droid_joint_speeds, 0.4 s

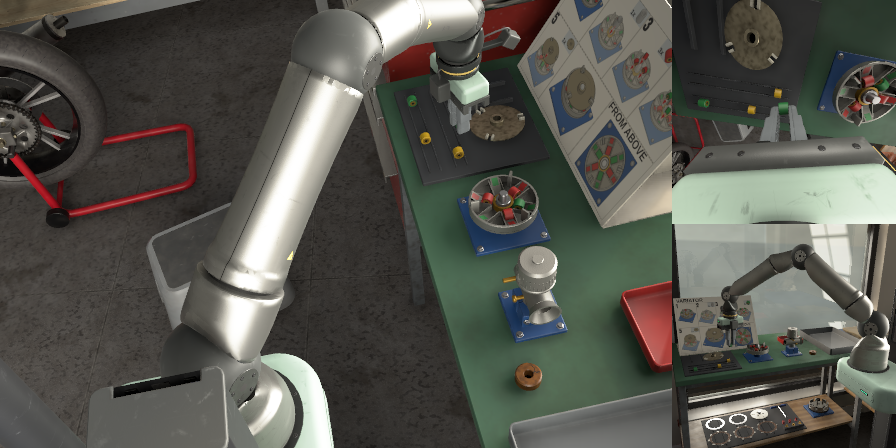R joints 47 45 9 79 -7 55 37, 500 -409 99, 1 0 -100, -96 -27 -1, 13. Torso joints 492. Base. Camera -432 -190 1042, 63 2 -78, -14 -98 -14

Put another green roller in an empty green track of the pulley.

[0.45, -0.33, 0.17, 0.66, -0.13, -0.30, -0.66, 1.00, 0.002, 0.000, 0.000, 0.000]
